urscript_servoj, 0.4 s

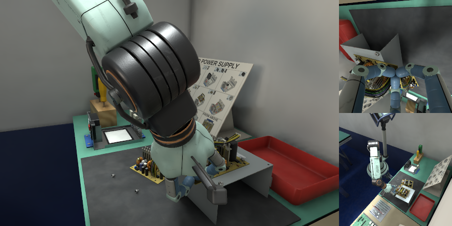R joints 44 16 109 54 56 130, 430 -223 91, 43 35 -83, -82 53 -21, 3, tips 0 -9 132, 9 5 131, -8 5 132. Torso joints 93. Base. Camera 247 -522 330, 39 87 -31, 91 -41 1
servoj([0.7718, 0.2761, 1.9003, 0.9485, 0.9687, 2.2704])
rq_move(249)
set_thumb([0.000, -0.009, 0.132])
set_index([0.009, 0.005, 0.131])
set_middle([-0.008, 0.005, 0.132])
set_torso([0.093])
set_base([0.000, 0.000, 0.0000])

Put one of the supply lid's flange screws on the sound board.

servoj([0.7634, 0.2839, 1.9030, 0.9575, 0.9564, 2.2641])
rq_move(255)
set_thumb([0.000, -0.004, 0.128])
set_index([0.001, 0.001, 0.126])
set_middle([-0.001, 0.000, 0.126])
set_base([0.000, 0.000, 0.0002])
